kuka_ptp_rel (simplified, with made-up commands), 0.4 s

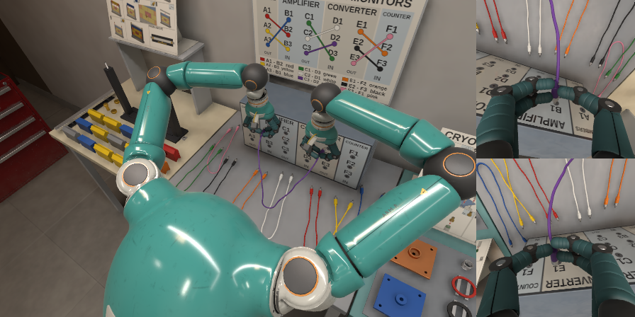R joints 138 63 -86 110 109 -85 -11, 473 -95 210, 12 2 -99, 7 100 3, 0, tips 0 -13 131, 12 1 130, -12 8 131. L joints 128 62 -73 109 103 -94 3, 478 103 210, 13 0 -99, -28 96 -3, 4, tips 0 11 130, 12 -9 131, -12 -11 131. Torso joints 375. Base. Camera -114 -277 868, 51 44 -74, 56 -82 -10

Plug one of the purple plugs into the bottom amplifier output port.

R: PTP_REL {A1 -4.40, A2 -6.69, A3 -2.42, A4 1.15, A5 -6.16, A6 5.36, A7 6.97}
R: GRIP(0.0)
L: PTP_REL {A1 -8.10, A2 6.72, A3 -1.39, A4 5.59, A5 -6.01, A6 5.71, A7 -4.70}
L: GRIP(0.0)
